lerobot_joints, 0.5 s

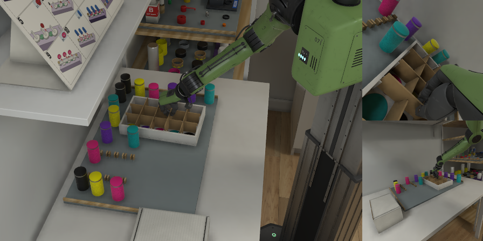R joints -22 40 78 -42 55, 283 -536 82, -18 -17 -97, 77 -64 -3, 0, tips 15 41 124, 21 54 125, 4 55 126, -10 40 66. Torso joints 928. Base. Camera 876 757 1293, -33 -67 -66, -90 44 0
{"j1.pos": -21.8, "j2.pos": 40.4, "j3.pos": 78.0, "j4.pos": -41.9, "j5.pos": 55.1, "grip.pos": 0, "thumb_x.pos": 15.0, "thumb_y.pos": 40.6, "thumb_z.pos": 124.2, "index_x.pos": 20.8, "index_y.pos": 54.1, "index_z.pos": 125.1, "middle_x.pos": 4.1, "middle_y.pos": 55.1, "middle_z.pos": 125.7, "ring_x.pos": -10.0, "ring_y.pos": 40.1, "ring_z.pos": 66.5, "t1.pos": 928.3, "forward.pos": 0.0, "left.pos": 0.0, "turn_left.pos": 0.0}

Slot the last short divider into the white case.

{"j1.pos": -19.7, "j2.pos": 38.8, "j3.pos": 74.3, "j4.pos": -40.1, "j5.pos": 53.0, "grip.pos": 1, "thumb_x.pos": 15.9, "thumb_y.pos": 50.1, "thumb_z.pos": 121.1, "index_x.pos": 20.6, "index_y.pos": 47.9, "index_z.pos": 122.7, "middle_x.pos": 4.3, "middle_y.pos": 52.7, "middle_z.pos": 124.6, "ring_x.pos": -10.2, "ring_y.pos": 40.2, "ring_z.pos": 66.2, "t1.pos": 928.3, "forward.pos": 0.0, "left.pos": 0.0, "turn_left.pos": 0.0}
